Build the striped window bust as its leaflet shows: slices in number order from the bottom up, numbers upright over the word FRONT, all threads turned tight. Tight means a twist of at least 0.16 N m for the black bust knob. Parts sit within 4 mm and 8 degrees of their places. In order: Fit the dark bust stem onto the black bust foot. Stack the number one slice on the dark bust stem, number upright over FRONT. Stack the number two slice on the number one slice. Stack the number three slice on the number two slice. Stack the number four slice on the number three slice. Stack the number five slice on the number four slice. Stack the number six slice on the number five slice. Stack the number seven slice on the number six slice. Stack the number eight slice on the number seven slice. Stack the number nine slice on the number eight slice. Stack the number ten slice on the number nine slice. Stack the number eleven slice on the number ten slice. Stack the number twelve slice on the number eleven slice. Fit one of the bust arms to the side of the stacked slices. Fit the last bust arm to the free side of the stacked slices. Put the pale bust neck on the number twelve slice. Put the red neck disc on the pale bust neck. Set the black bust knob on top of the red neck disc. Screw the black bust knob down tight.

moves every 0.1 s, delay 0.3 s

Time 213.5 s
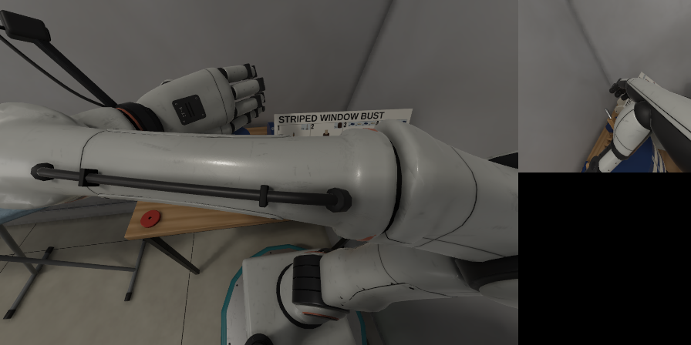C550 R472542345486544589595481524136t521460661i530672660m506673661r482673656l459668629e552532258

R523486550483490486500
R526501551484490486500
R529512551484489487500
R533522550484488488500
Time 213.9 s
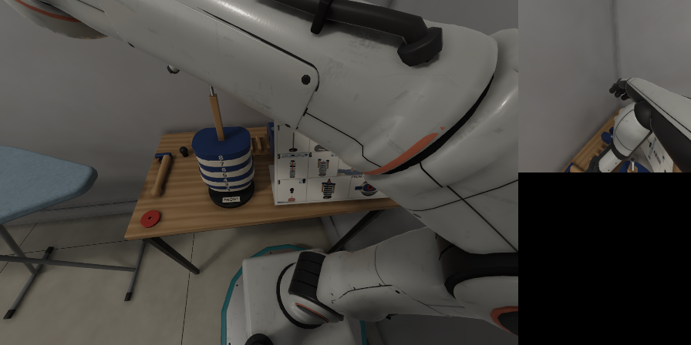C550 R479529364486571569586474544136t521460661i530672660m506673661r482673656l459668629e548532254

R537528548484488488500
R541532543485487489500
R545533538487487490500
R549533533488486491500
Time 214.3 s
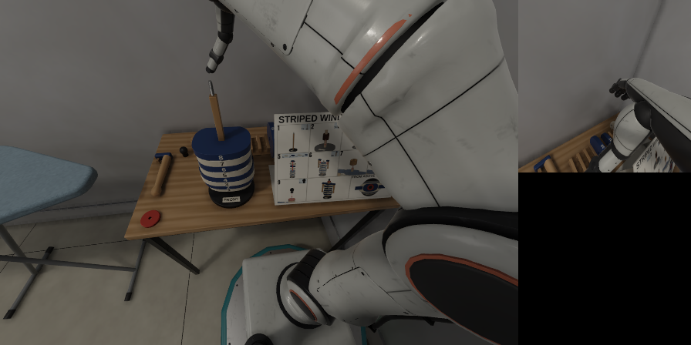C550 R492537384490589544570475567136t521460661i530672660m506673661r482673656l459668629e540531255

R552533528489485491500
R555532523490484491500
R558532518491483491500
R558530514493482491500
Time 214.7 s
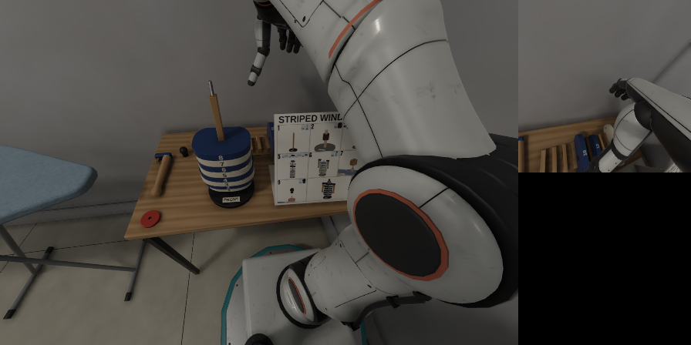C550 R512552398496598520549485586136t521460661i530672660m506673661r482673656l459668629e534530262

R559529510494482490500
R560530506495482491500
R560532503495483492500
R557536501495484493500
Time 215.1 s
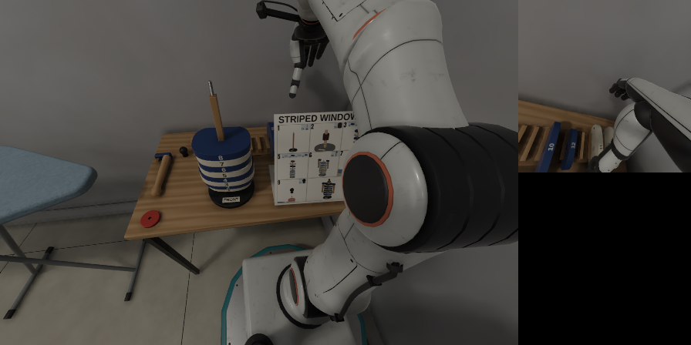C550 R537566405505600505521494598136t521460661i530672660m506673661r482673656l459668629e534530267

R553538499495486494500
R549537497495488495500
R541532497496490496500
R530524497497493497500
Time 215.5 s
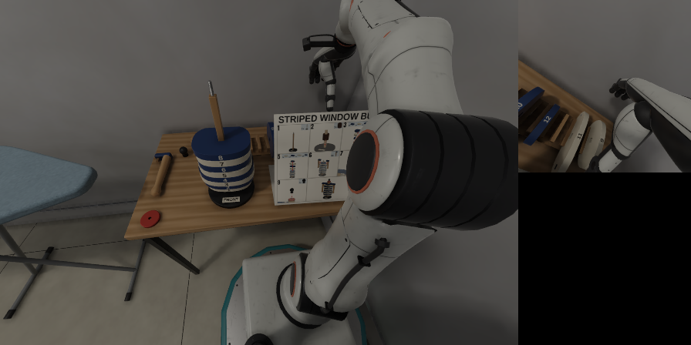C550 R562581405516599499493502600136t521460661i530672660m506673661r482673656l459668629e537531273

R517513498498496498500
R508505499
hold
R500500499500500499500
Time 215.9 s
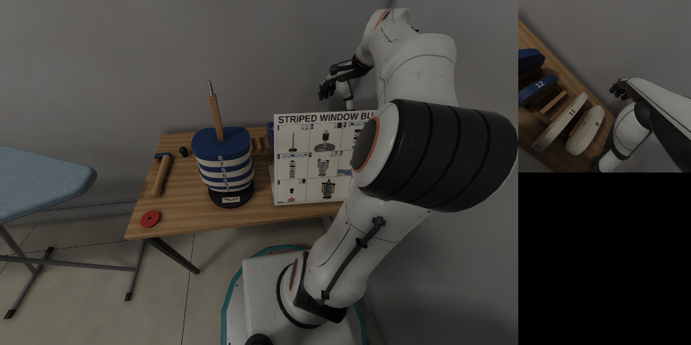C550 R578593404520598495480509597136t521460661i530672660m506673661r482673656l459668629e540532278

R500499499
hold
hold
hold
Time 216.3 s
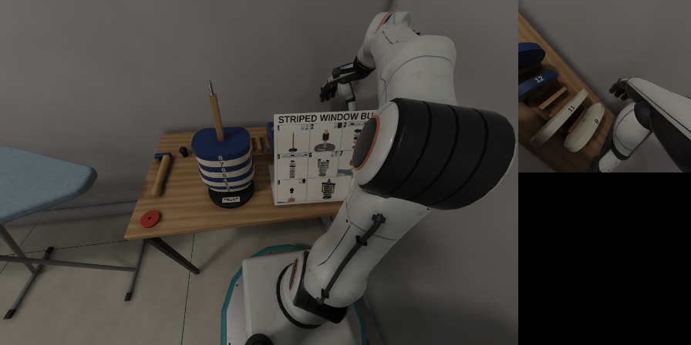C550 R579594404522598495479510597136t521460661i530672660m506673661r482673656l459668629e541532279

hold
R499499499
R499498498
hold
R500499499
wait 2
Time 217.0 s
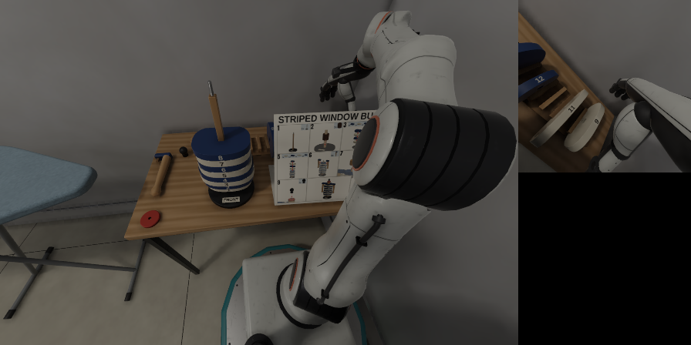C550 R579594404522597495479510597136t521460661i530672660m506673661r482673656l459668629e541532279

R500509500
R499520502
R499532502499500500500
R500539502499500499500
R500542501
R499536500
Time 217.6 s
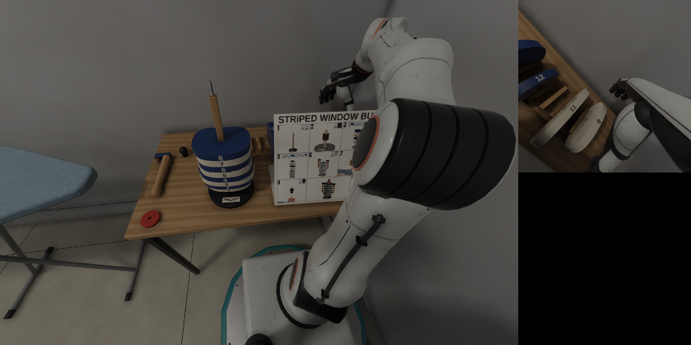C550 R579598404522598495479510597136t521460661i530672660m506673661r482673656l459668629e541532279

R500525499
R500515499
R500507499
hold
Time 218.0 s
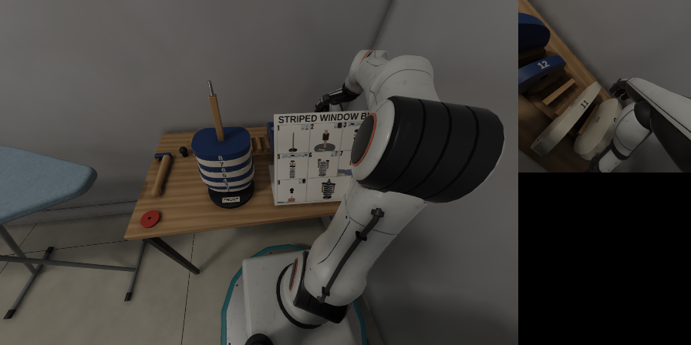C550 R579615405522597494479511597136t521460661i530672660m506673661r482673656l459668629e542533282

hold
hold
Rt500505502i500494505m500494505r500493505l501493506
Rt500510506i500489509m500489509r500488509l501488510
